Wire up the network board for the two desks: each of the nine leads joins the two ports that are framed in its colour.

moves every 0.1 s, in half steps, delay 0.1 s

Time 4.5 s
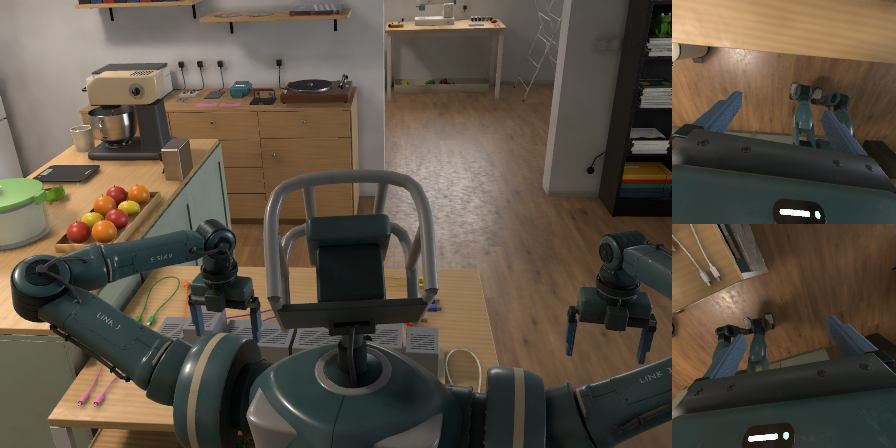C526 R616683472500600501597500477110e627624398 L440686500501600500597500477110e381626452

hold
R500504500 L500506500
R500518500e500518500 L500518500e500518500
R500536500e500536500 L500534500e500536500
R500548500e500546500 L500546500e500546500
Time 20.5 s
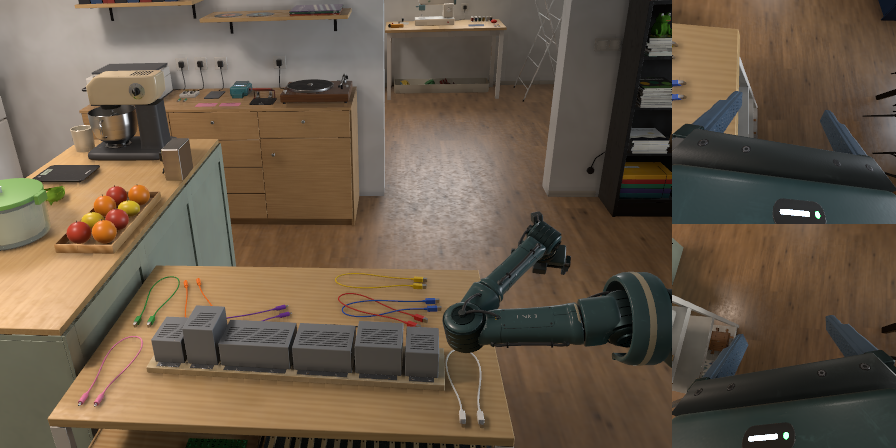C526 R770710592485574565597500523110e826695504 L623711598520574564596500471110e561696514

B509500500
B516500500
B522500500
B528500500
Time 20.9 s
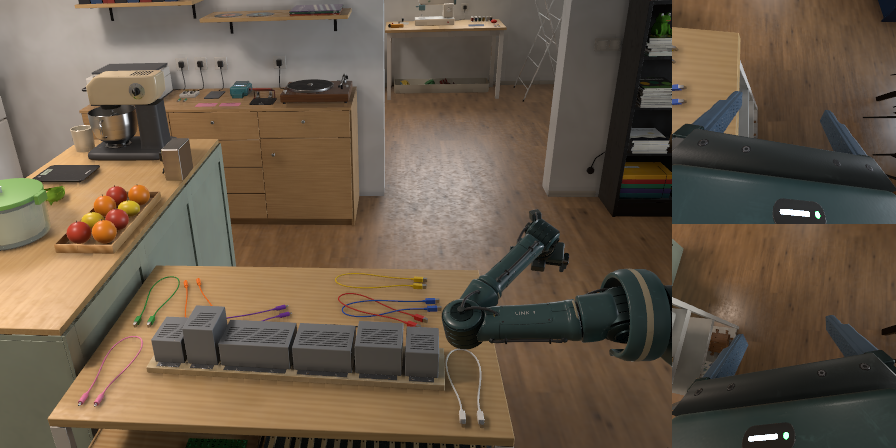C526 R771710598485574565597500523110e827695510 L623710603520574564596500471110e561696520

B534500500
B540500499
B545500499
B550500500
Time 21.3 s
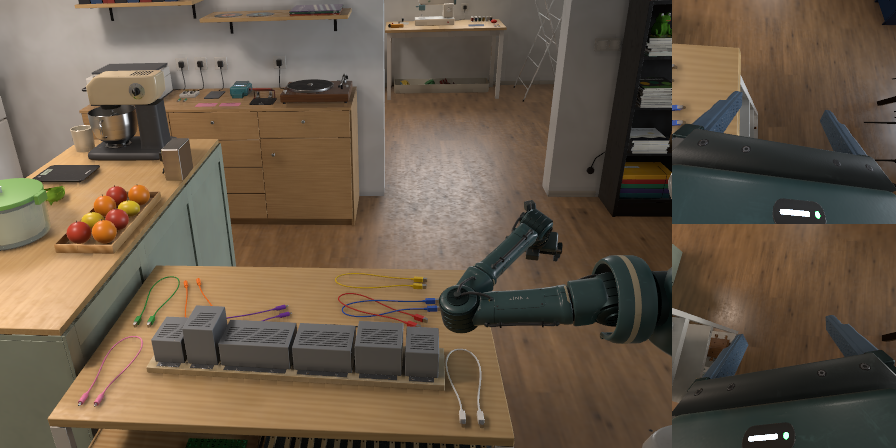C526 R771710614485574565597500522110e827695526 L624710620520574564596500471110e562696537

B554500500
B558500500
B562500500
B565500500
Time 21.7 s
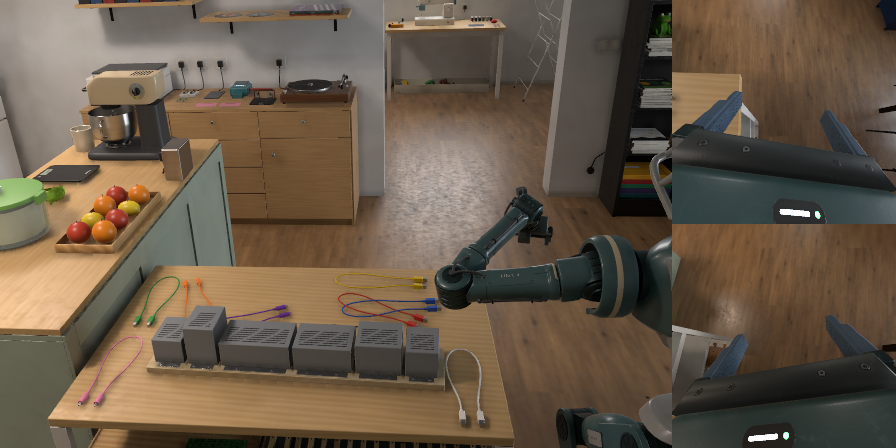C526 R772710639485574565597500522110e828695551 L625710644520574564596500471110e563696561

B568500499
B570500499
B573500500
B574500500
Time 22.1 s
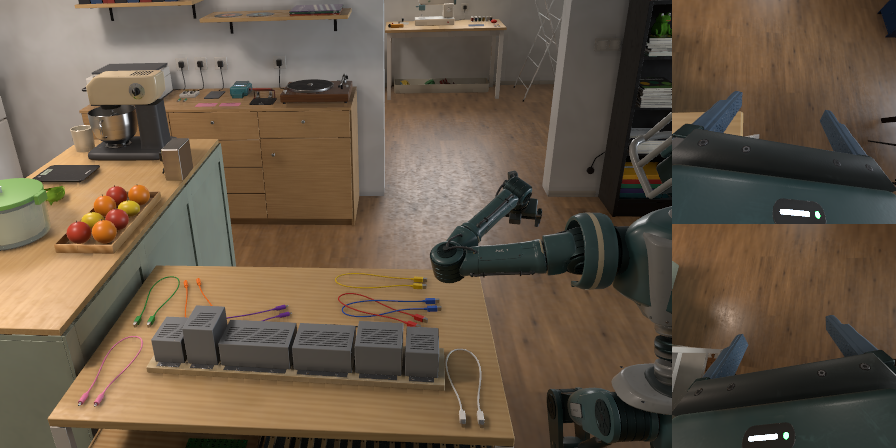C526 R774710669485574565597500522110e829695580 L626710675520574564596500470110e564696591

B575500500
B575500500
B574500500
B574500499
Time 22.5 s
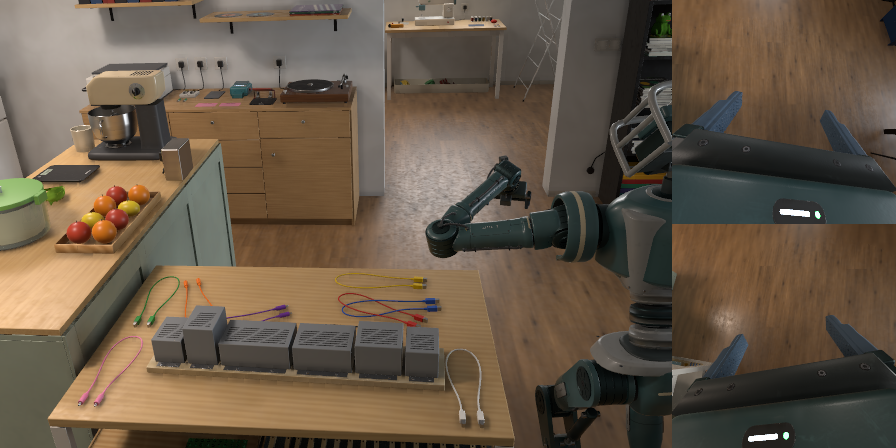C526 R775710701485574565597500522110e831695612 L628710707520574564596500470110e565696623

B573500499
B571500500
B568500500
B565500500
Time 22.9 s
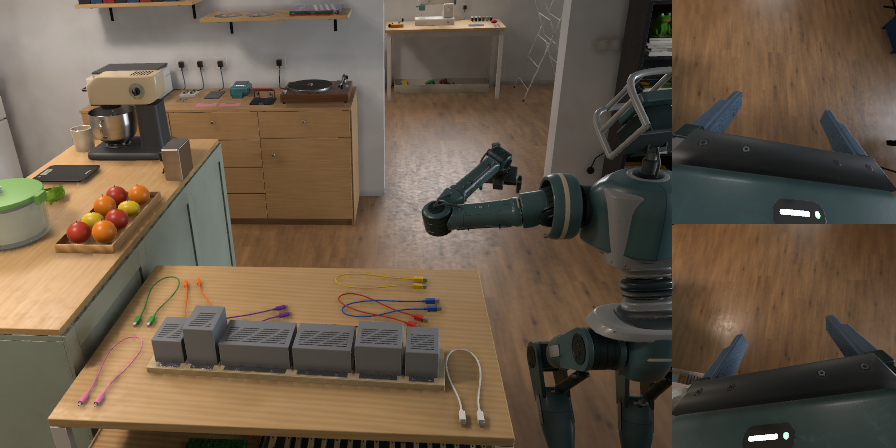C526 R776710731485574565598500522110e832695643 L629711737520574564595500470110e566696654

B562500499
B559500500
B554500500
B550500500
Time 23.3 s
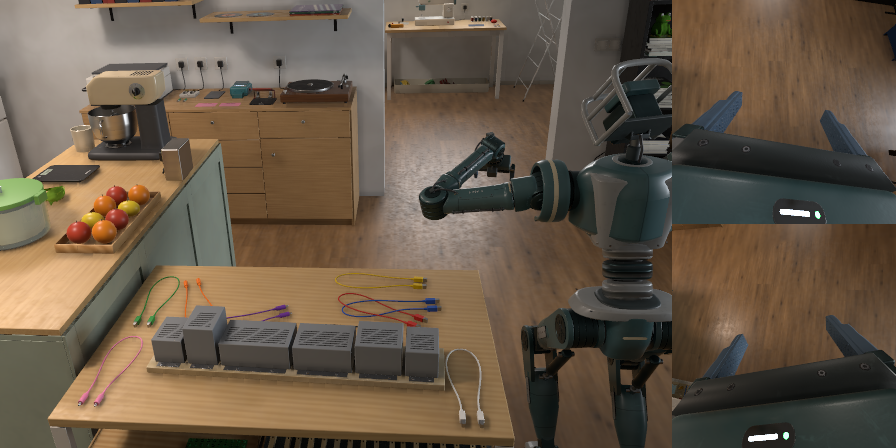C526 R777710757485574565598500522110e833695668 L630711763520574564595500470110e567696680

B544500499
B539500500
B534500500
B528500500
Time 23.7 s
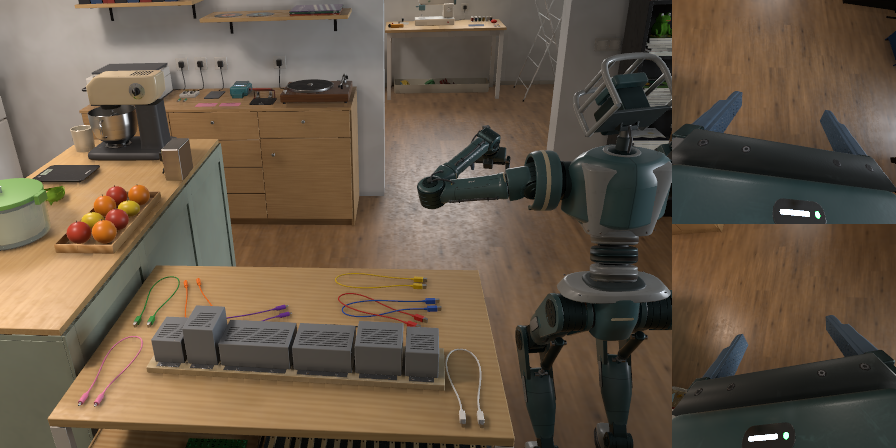C526 R778710774485574565598500522110e834695685 L631711780520574564595500470110e568696697

B522500500
B516500500
B510500500
hold
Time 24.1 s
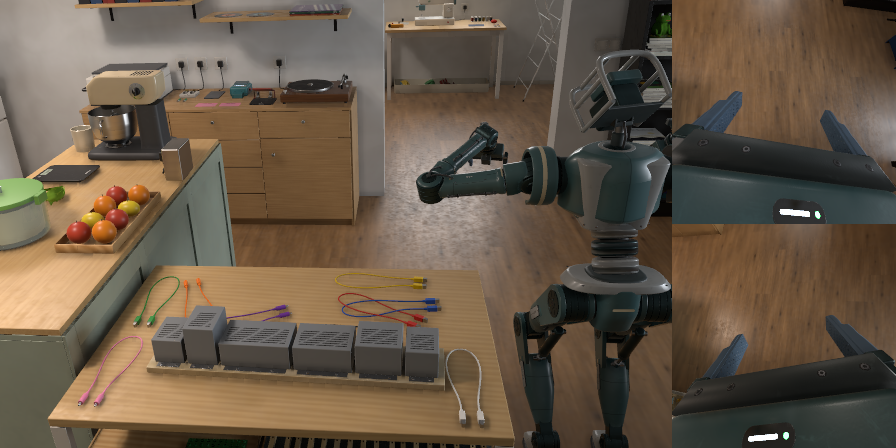C526 R778711781485574565598500522110e834695693 L631711787520574564595500470110e568696704

B503501503
B507502509
B514504516
B520507522
